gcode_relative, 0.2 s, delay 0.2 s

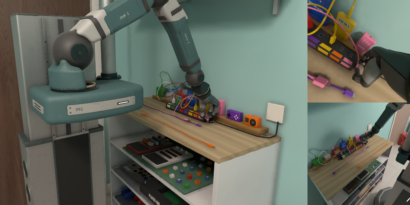R 49 603 18, -10 1 -100, 14 99 0, 2, tips 18 34 107, 19 57 108, 7 45 65. Base. Camera 813 -272 376, -78 58 -24, 60 80 1

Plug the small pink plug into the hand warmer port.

G91 G1 X-0.2 Y0.0 Z-2.9 A0.0 B0.0 C0.0 S0.0
